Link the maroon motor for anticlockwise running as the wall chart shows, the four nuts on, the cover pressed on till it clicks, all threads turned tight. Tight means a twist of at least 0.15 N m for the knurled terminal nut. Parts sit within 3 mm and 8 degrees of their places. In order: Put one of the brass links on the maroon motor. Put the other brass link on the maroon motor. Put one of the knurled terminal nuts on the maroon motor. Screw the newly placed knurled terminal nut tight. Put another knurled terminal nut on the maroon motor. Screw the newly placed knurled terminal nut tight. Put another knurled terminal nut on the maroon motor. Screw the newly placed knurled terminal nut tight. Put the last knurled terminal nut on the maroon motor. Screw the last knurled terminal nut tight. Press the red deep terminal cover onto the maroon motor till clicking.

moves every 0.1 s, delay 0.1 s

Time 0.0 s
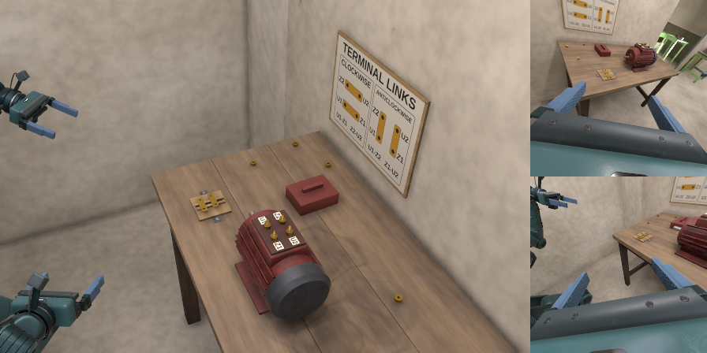C540 R400713417512534593599493490110e345739331 L362703540592533477478493403110e272748559

hold
L500493500
L500482500
L500476500
L500477500
L500484500
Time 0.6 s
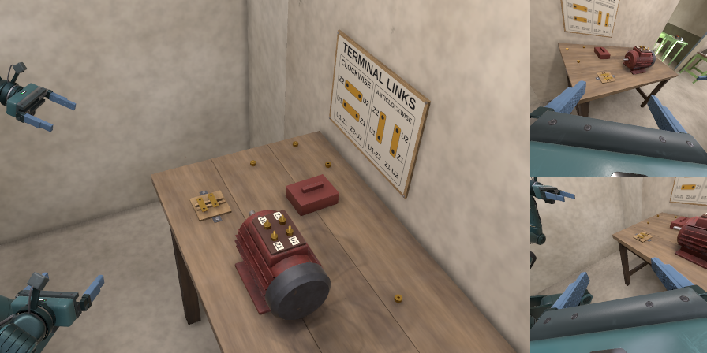C540 R400713417512534593599492490110e345739331 L362695540591533477478493403110e274740564

hold
hold
hold
hold
B501499500
B505495499
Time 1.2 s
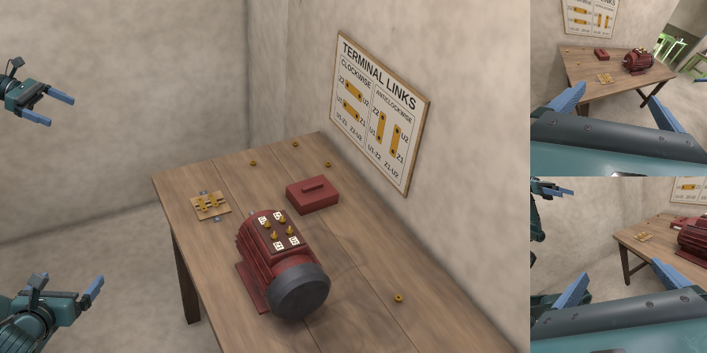C540 R400713417512534593599492490110e345739331 L362693540592533477478493403110e274739565

L500500500 B510489497
B515483495
B519478494
B523473493
B526470492
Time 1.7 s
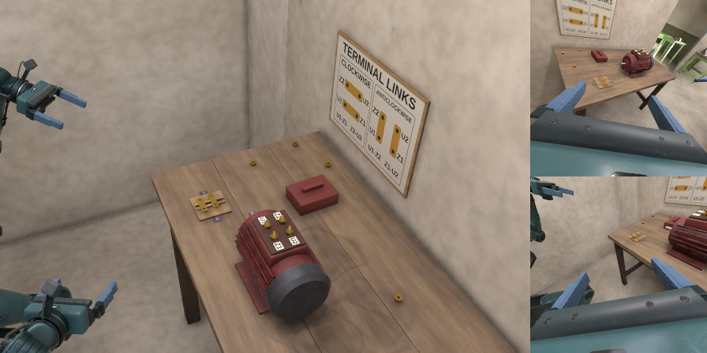C540 R411713411513534593599492489110e354739326 L375693535591533475476493403110e288739562

B529467491
B531465490
B532462490
B532462490
B532462490
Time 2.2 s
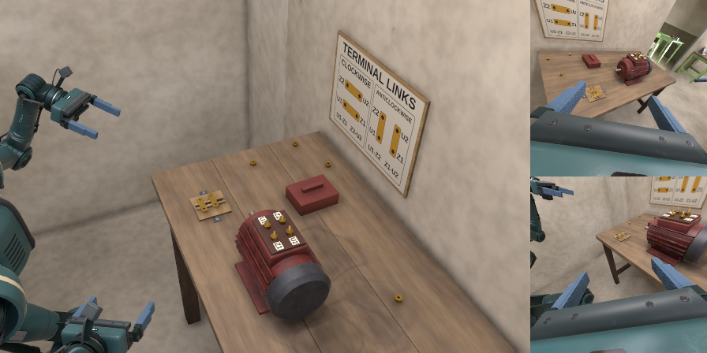C540 R433713398517534593599493485110e373739315 L402693523590533472473493404110e316739553

B532464490
B531465491
B528468491
B525471492
B521475493
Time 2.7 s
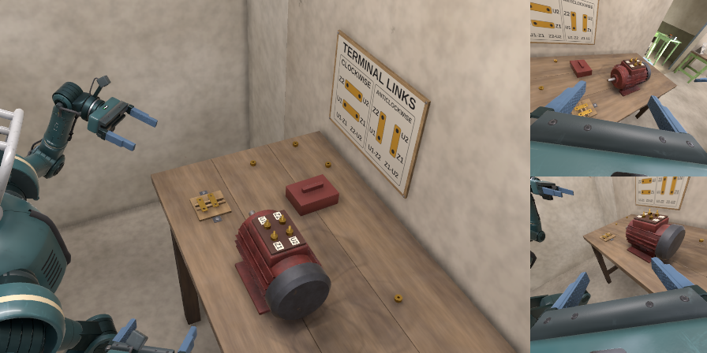C540 R454713386520534592598493482110e391739305 L427693512589533469470493405110e341739545

B517480495
B513486496
B508491498
hold
hold
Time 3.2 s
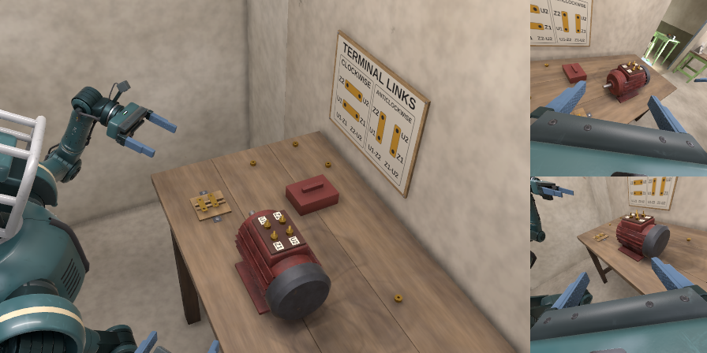C540 R462713381521534592598493481110e398739300 L436693507589533468469493405110e351739541

hold
hold
hold
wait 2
L506513505500495504476
L512529510501490509500
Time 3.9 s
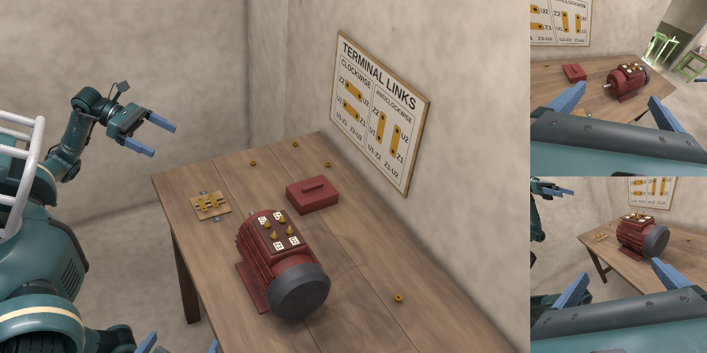C540 R461713381521534592598492481110e398739300 L436693507589533469469493405110e350739541

L517544516501485514500
L520554520501481517500
L522560522502479518500e506497501
L522561522502478519500e517502500
L522562522502478519500e525505497
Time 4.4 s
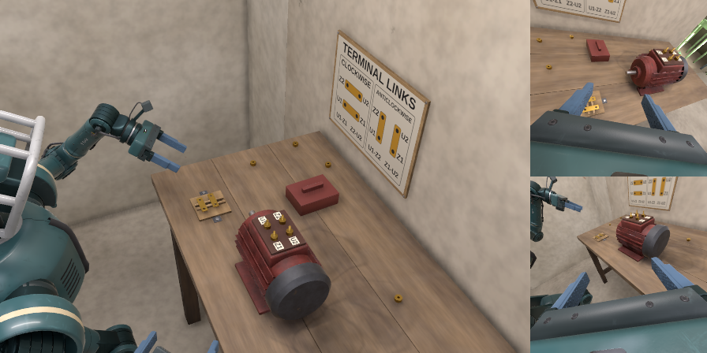C540 R461713381521534592598492481110e398739300 L446719517582558496502491400086e351738541

L521561522502478519500e530509494
L518558520502479518500
L515553516501482516500
L509542510501489510500
L504530504
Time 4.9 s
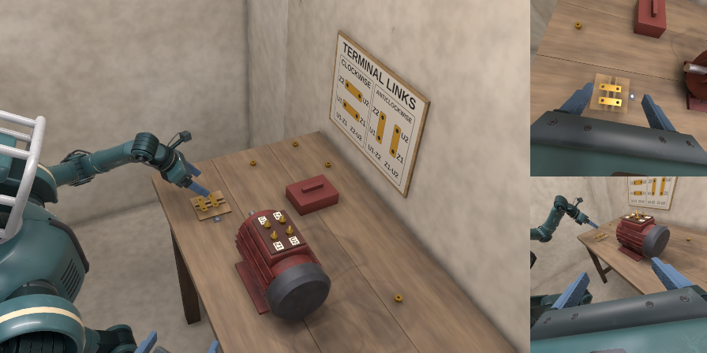C540 R461713381521534592598492481110e398739300 L456749526556579523538499408086e364743537

L500516500
L500505500
hold
hold
L497509500500500500488
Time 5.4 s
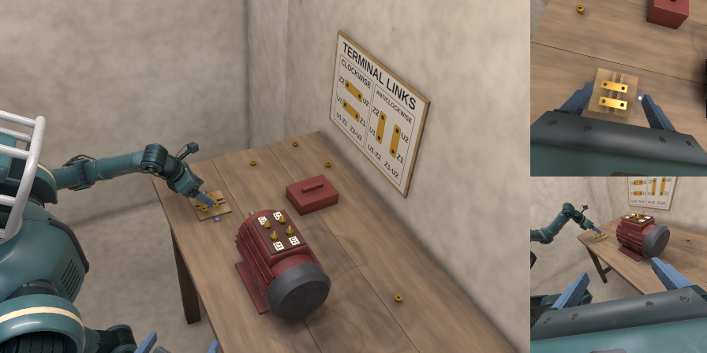C540 R461713381521534592598492481110e398739300 L456754527555580524540500408086e363744537

L494517499
L494520499500501500500
L496518499
L497516500
L499513500
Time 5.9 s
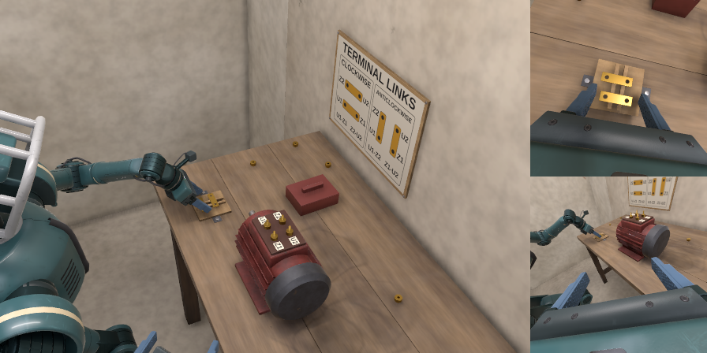C540 R461713381521534592598492481110e398739300 L454763527555580524539500408074e357746536

L500508500
hold
hold
L500500500500500500460
L500500500500500500460
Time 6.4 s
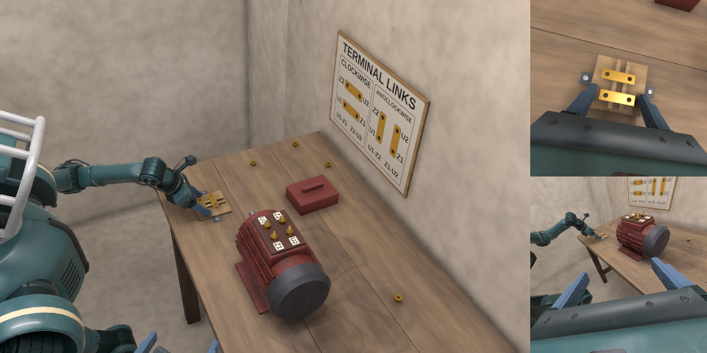C540 R461713381521534592598492481110e398739300 L454765527555580524539500408071e356747536

L500500500500500500460
L500500500500500500460
L500500500500500500490
L500500500500500500490
L500500500500500500490
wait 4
L500486499
L503472496499502500500
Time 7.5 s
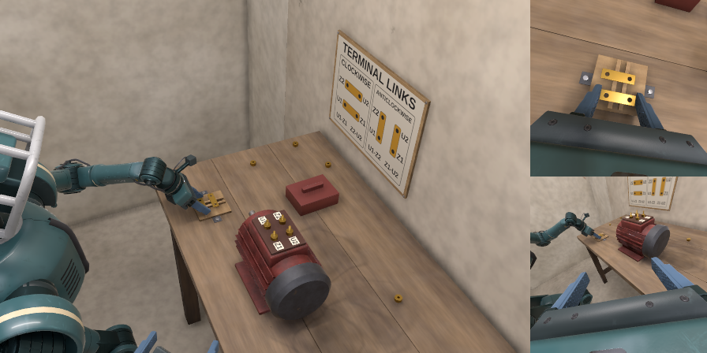C540 R461713381521534592598492481110e398739300 L454765526555580524539500408059e357746536

L513461485499510500500
L523457473500520500500
L530455464500526500500
L533456460499528500500
L533456459499529500500
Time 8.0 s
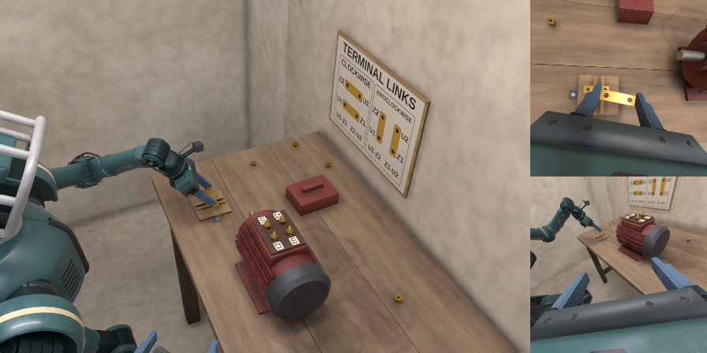C540 R461713381521534592598492481110e398739300 L464744514560580506510500401059e376739536

L532457459500529499500
L532457459500529499500
L532458458500529500500e550473480
L534462456499530500500e549473474
L535467454499531499500
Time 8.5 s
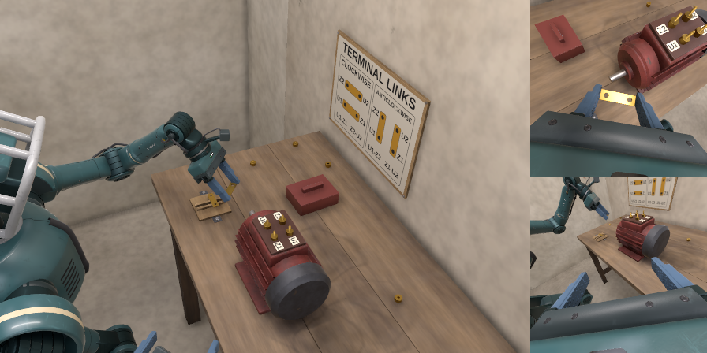C540 R461713381521534592598492481110e398739300 L482720490552580471453499412059e402726528

L537475453500531499500
L537482451500530499500
L537492452500528499500
L534498457500526499500
L527502467500520499500
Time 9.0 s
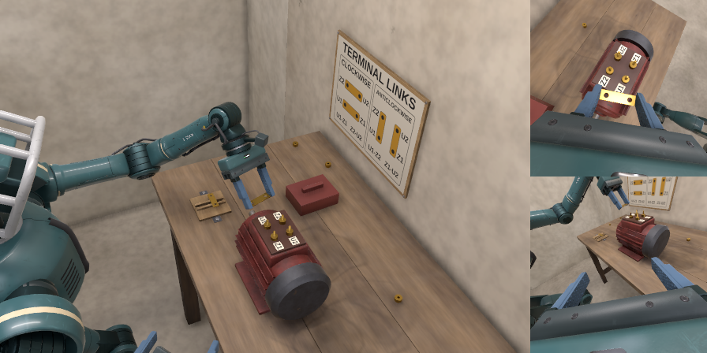C540 R461713381521534592598492481110e398739300 L501712465530580448414499449059e422708507

L519503478500513499500
L510503490
hold
L500501501500500500500
hold
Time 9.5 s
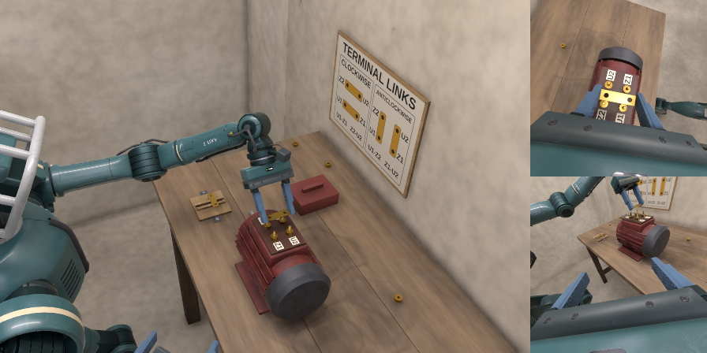C540 R461713381521534592598492481110e398739300 L506712459524580445409500460059e426702499

L500500500
hold
L501501498
L502502496
L502502495501501500500
L502502496
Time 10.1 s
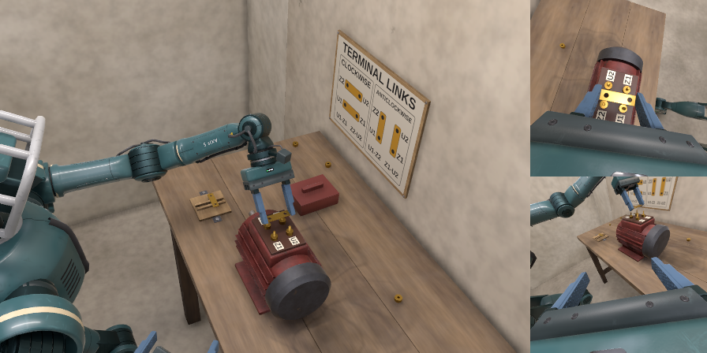C540 R461713381521534592598492481110e398739300 L506713458524580444408500460059e426702498

L502502496
L503503496
L502502495500501500500
L502502495
L502502496
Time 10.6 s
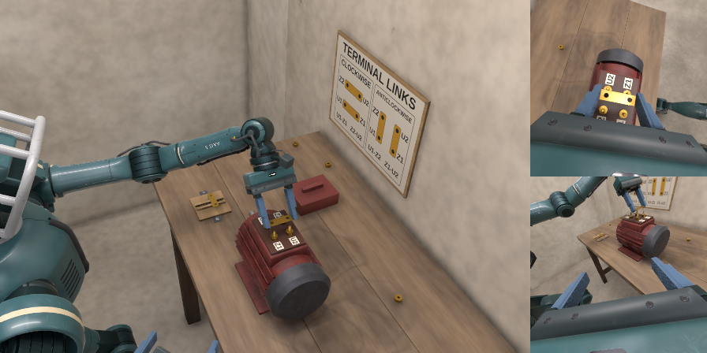C540 R461713381521534592598492481110e398739300 L507714456523580445408500462059e427701495

L502503496
L502503496500501500500
L502503496
L502503497
L501504498
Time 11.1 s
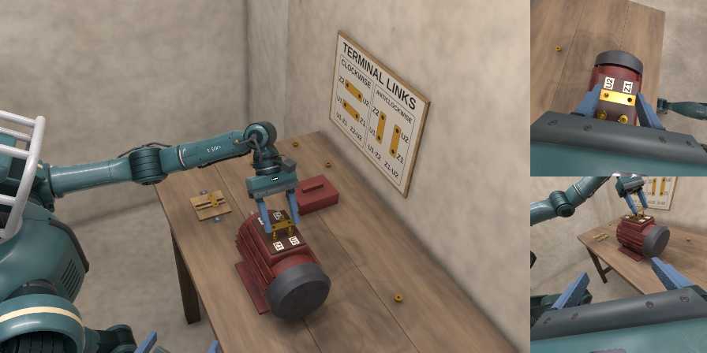C540 R461713381521534592598492481110e398739300 L509716453522580444407500463059e427701493

L500506499
L500506500
L500506501
L500506500
L500506500
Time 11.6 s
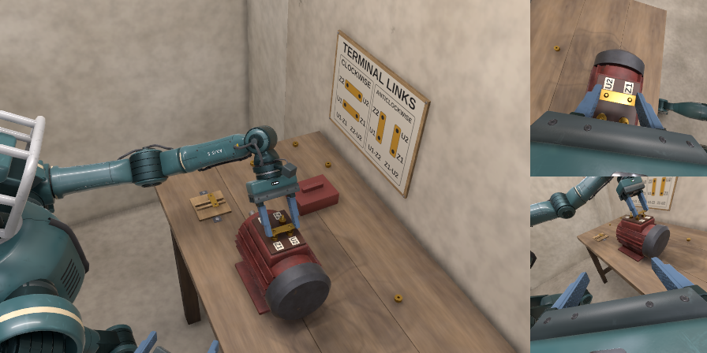C540 R461713381521534592598492481110e398739300 L509719453522580444407500462059e427703494

L500505500
L500505500
L500506500
L500506500
L500507500
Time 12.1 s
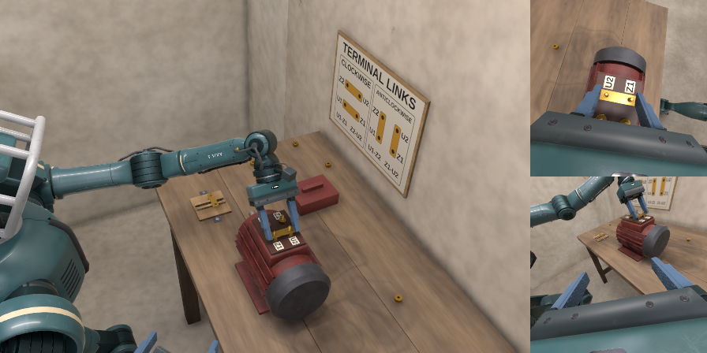C540 R461713381521534592598492481110e398739300 L509721453523580444407500462059e427705495

L500510500
L500500500500500501500
hold
hold
hold
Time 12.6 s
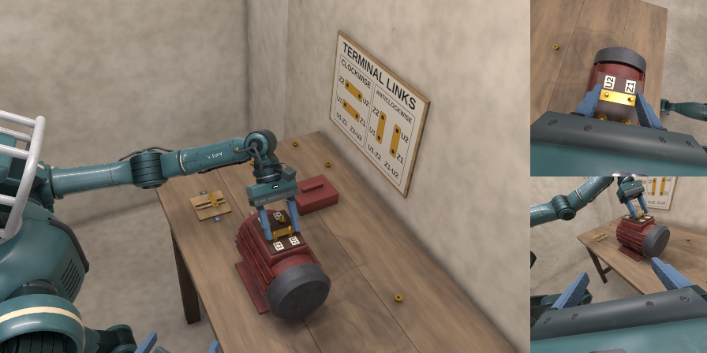C540 R461713381521534592598493481110e398739300 L509721453523580444407500462059e427704495

hold
hold
L500501500500500500515
hold
hold
hold
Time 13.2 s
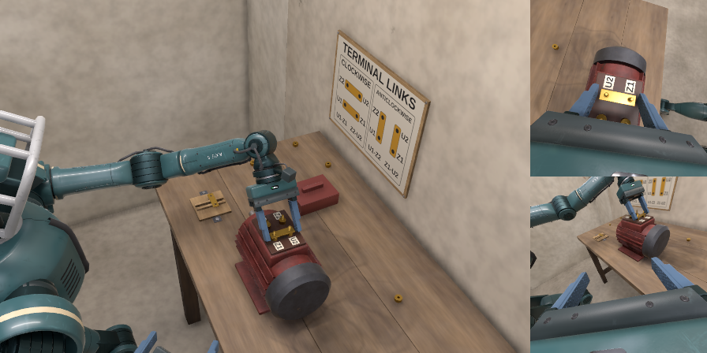C540 R461713381521534592598492481110e398739300 L509721453523580444407500462074e427705495

hold
hold
L499492501
L499479501
L495472509500496500512
L486474524500488500500
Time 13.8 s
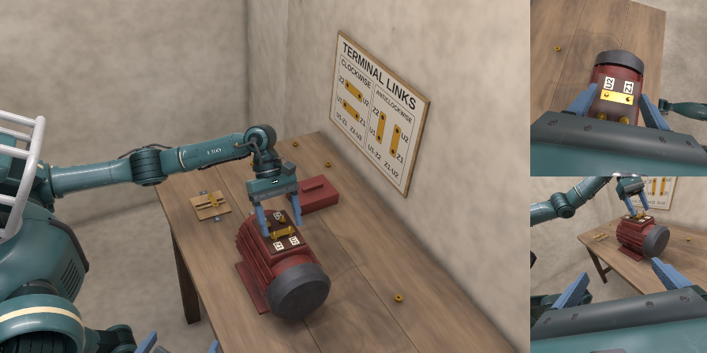C540 R461713381521534592598492481110e398739300 L508714454524580445408500461075e427701495

L478482539499480500500
L472490548499475500500
L469499552500472500500e470529548
L468510554500471500500
L469520553499471500500
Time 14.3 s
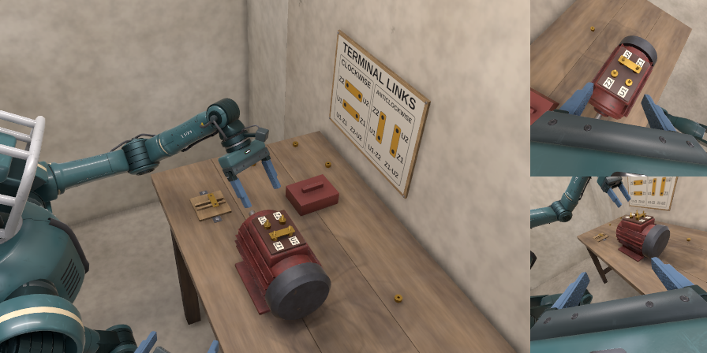C540 R461713381521534592598493481110e398739300 L494710479546579461434501425086e413714520

L471529550499471500500
L472536547500471501500
L472539546500472501500e458529522
L472539545500472500500
L472540545500472500500
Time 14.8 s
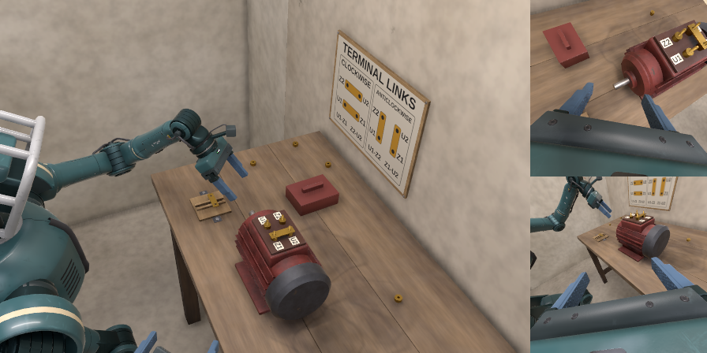C540 R461713381521534592598492481110e398739300 L479728504560579489481500402086e390729535

L472539546500472500500
L472539546500473501500
L472539543501474501500
L474538539501475500500
L480535531500480500500
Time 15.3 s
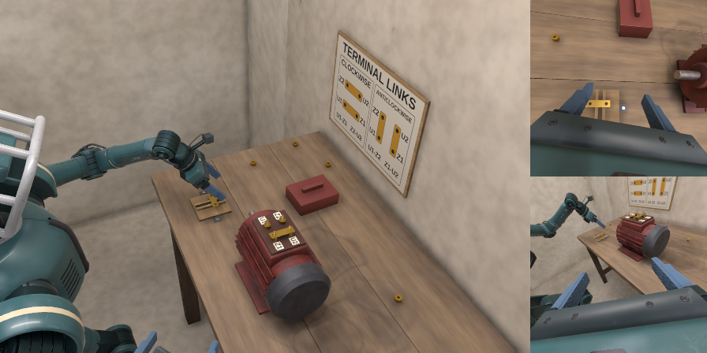C540 R461713381521534592598492481110e398739300 L465749527559579518530500405086e368737540

L489530518500489500500
L496522507
L499512501
hold
hold
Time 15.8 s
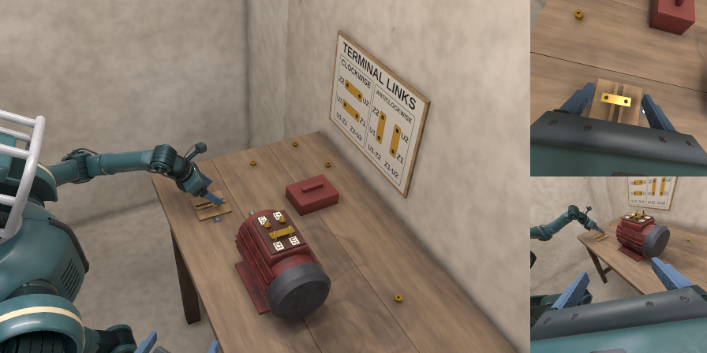C540 R461713381521534592598492481110e398739300 L462758532557579524539500408086e363740539

L499508499500500500488
L499516499
L499518499
L500515499
L500509499
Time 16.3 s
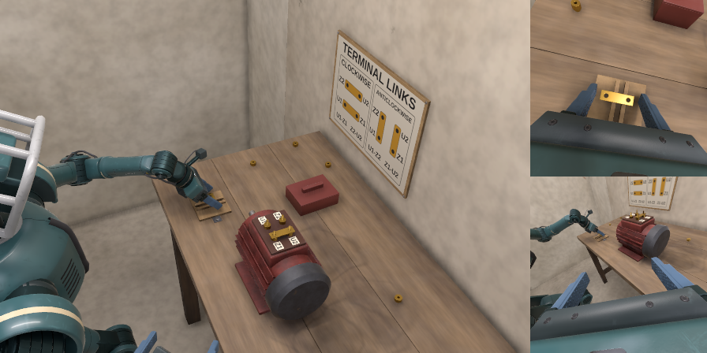C540 R461713381521534592598492481110e398739300 L462765531556579524539500408074e361742539

hold
L500500500
L500500500501501500460
L500500500501501500460
L500500501500500501460
L500500501500500500460
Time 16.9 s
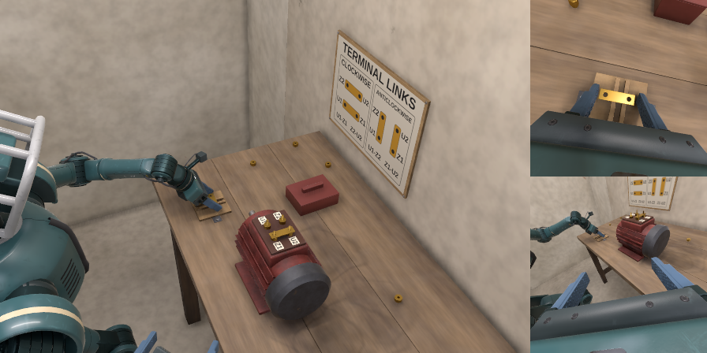C540 R461713381521534592598492481110e398739300 L462765531557579524538500408060e361742538

L500500500500500500490
L500500500500500500490
L500500500500500500490
hold
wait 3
L501488500499499500500
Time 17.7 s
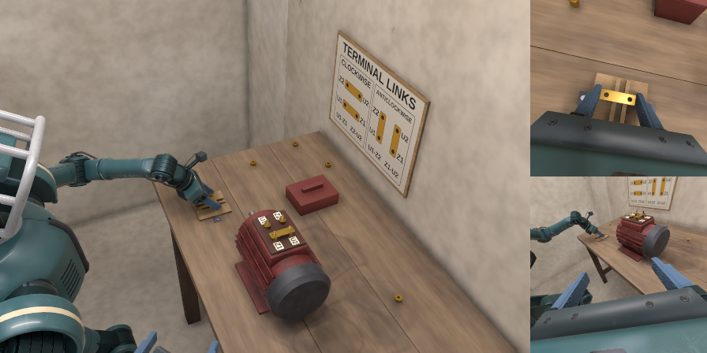C540 R461713381521534592598492481110e398739300 L462765531557579524539500408059e361742538

L503474497499501500500
L510462487499509500500
L518458476500519500500
L524457468500525500500
L526457463500528500500
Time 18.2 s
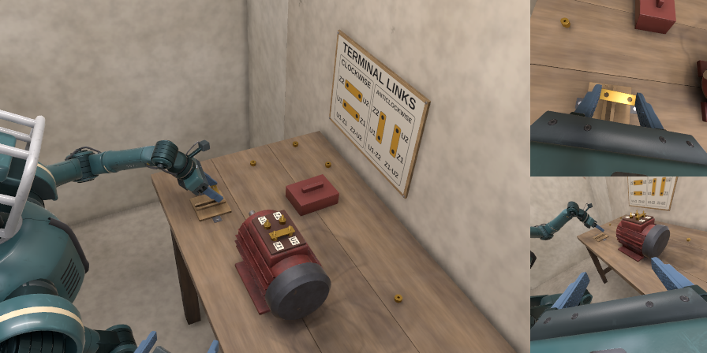C540 R461713381521534592598492481110e398739300 L467749524560579513522500402059e371736540

L527457461499530500500
L526457461499531500500
L526458461500530500500
L526458460500530499500e545478483
L526461459500531499500e546477478
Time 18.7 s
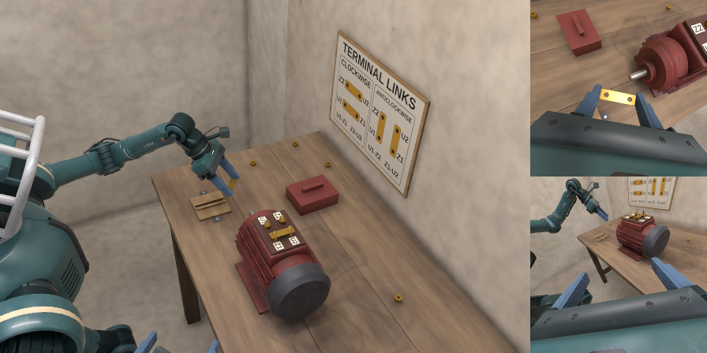C540 R461713381521534592598492481110e398739300 L480727504558579480468500405059e393726534

L527466457500532500500
L529474453500532500500
L531482452500532499500
L530491454500529499500
L527498459500526499500
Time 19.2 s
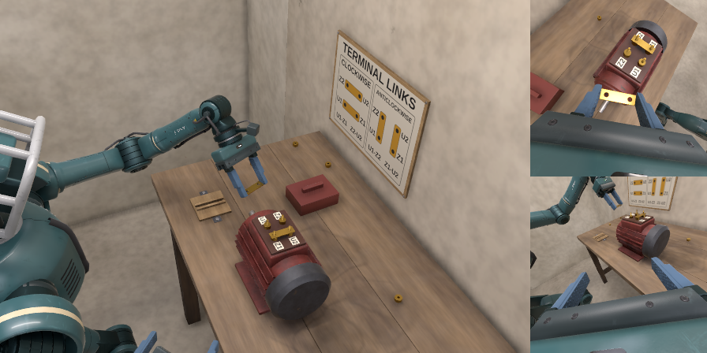C540 R461713381521534592598492481110e398739300 L495713480537579451421500439059e416710517

L521502468500519500500
L514503479500513500500
L507502490500506499500
hold
L501500501500500500500
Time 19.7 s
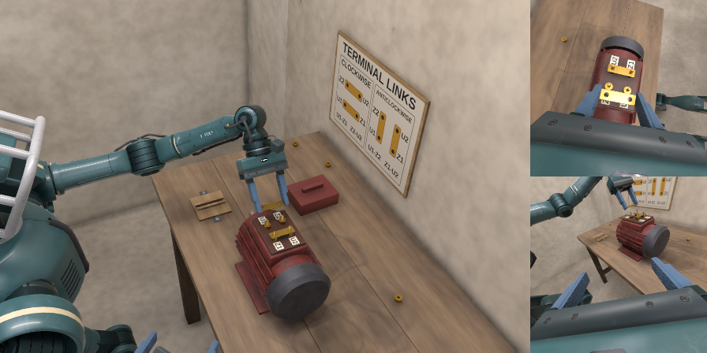C540 R461713381521534592598492481110e398739300 L503713467523579443407500462059e423703506

hold
hold
L500501500
L501501498
L501502497
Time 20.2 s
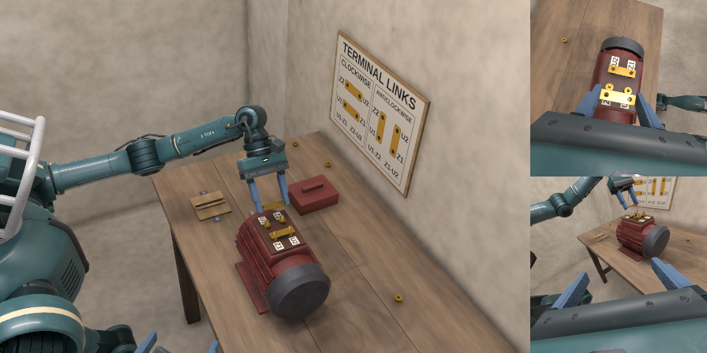C540 R461713381521534592598492481110e398739300 L503713468523579443407500462059e423703505

L501502495
L501503495
L502502495
L502502496
L502502496
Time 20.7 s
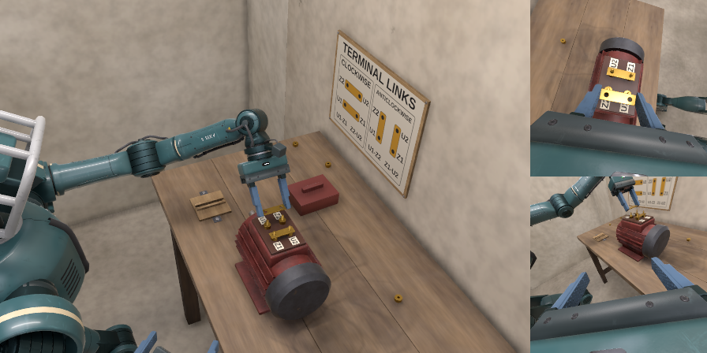C540 R461713381521534592598492481110e398739300 L504714465523579443407500462059e424703504

L501502495
L501503495
L501503496
L501504497
L501505498
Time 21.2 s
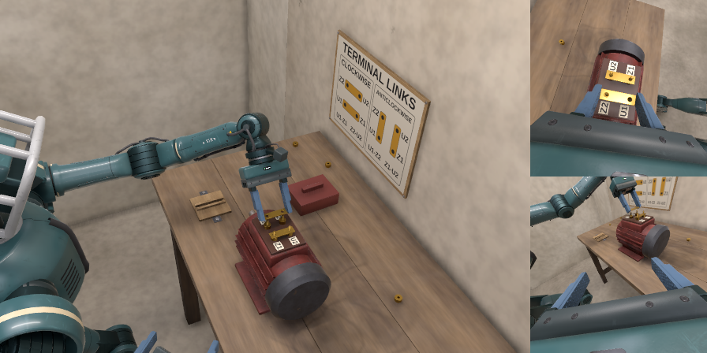C540 R461713381521534592598492481110e398739300 L505716463523579443407500462059e424704503

L500506499
L500506500
L500505501
L500505500
L500505500
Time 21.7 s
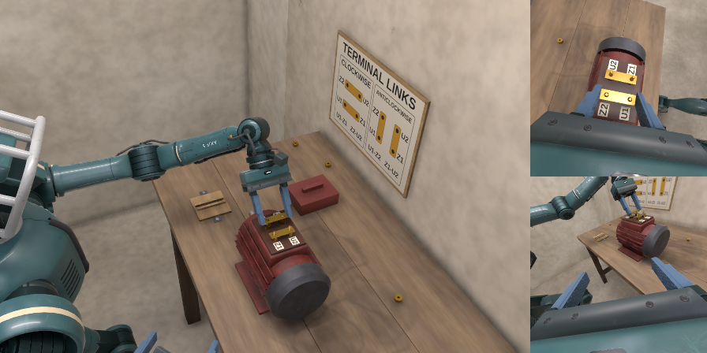C540 R461713381521534592598492481110e398739300 L505718463523579443407500462059e424706503

L500506500
L500506500
L500506500
L500505500
L500507500
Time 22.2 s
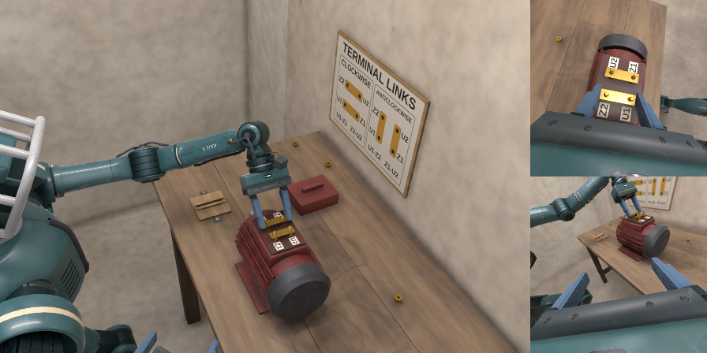C540 R461713381521534592598492481110e398739300 L505721462524578443407500462059e423708504

L500510500
L500500500500500501500
hold
hold
hold
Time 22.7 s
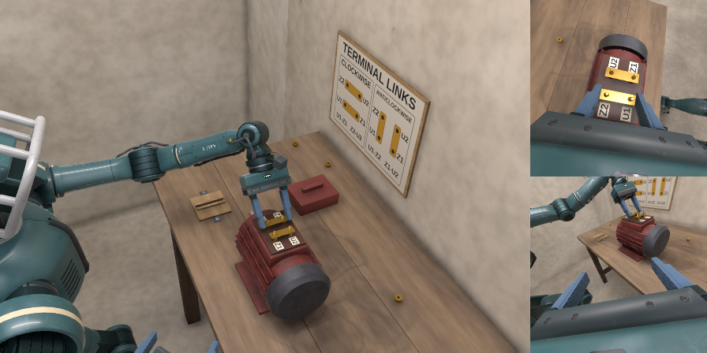C540 R461713381521534592598492481110e398739300 L505721462524578443407500462059e423708504

hold
hold
L500501501500500501515
hold
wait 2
L500493499
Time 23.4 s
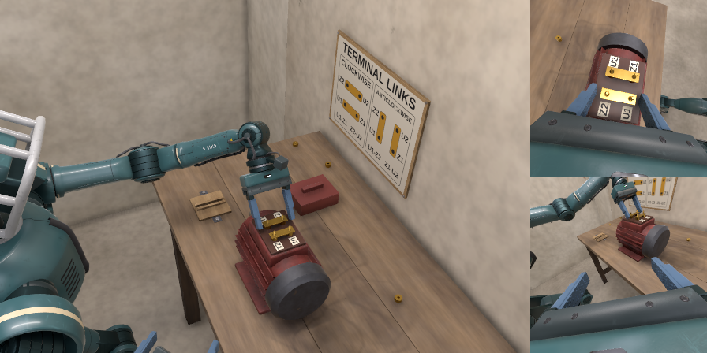C540 R461713381521534592598492481110e398739300 L505721463523579443407499462074e424707504

L500479499
L501469500500494500500
L503469501501483500500
L504475503501473500500
L504480503501468500500
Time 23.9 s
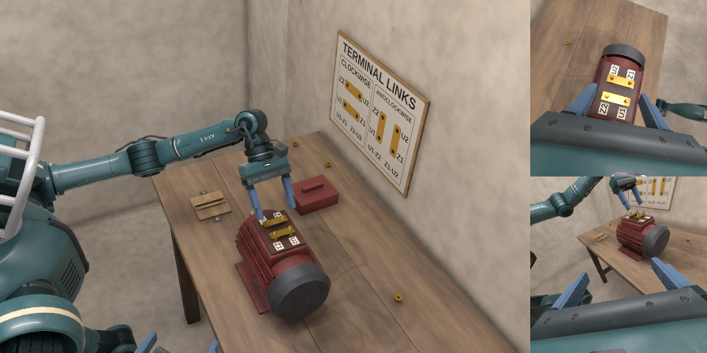C540 R461713381521534592598492481110e398739300 L506709463531579448415500448074e423702505

L504485504501469500500
L503490503500475500500
L502494502500484500500
hold
hold
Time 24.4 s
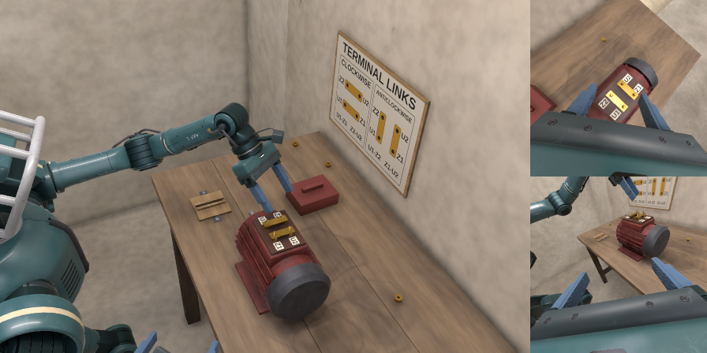C540 R461713381521534592598492481110e398739300 L507704464550580467444500417074e422701508

L500500500
hold
B503499500
B511496500
B525491500
B538486500
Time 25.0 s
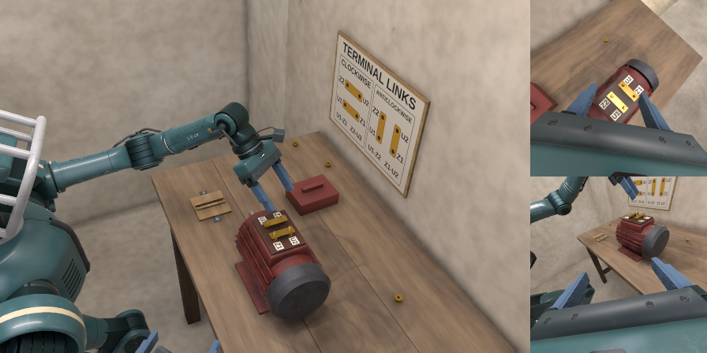C540 R464712381521534592598492481110e403739301 L510703464550580467444501417074e426701509

B549483500
B555480500
B559479500
B557480500
B552482500
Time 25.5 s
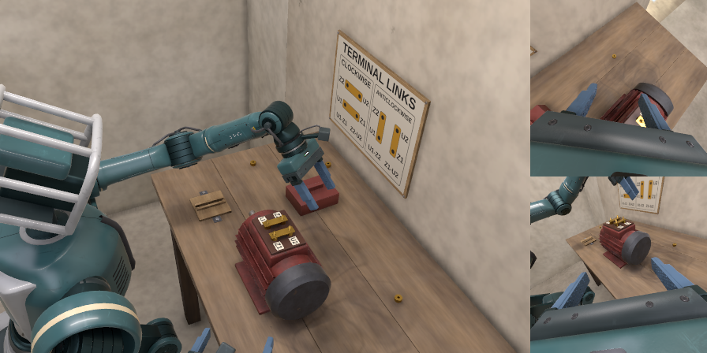C540 R493713383521534592598493481110e433739303 L539704466550580467444500417074e457701511

B543485500
B531488500
B517493500
hold
hold
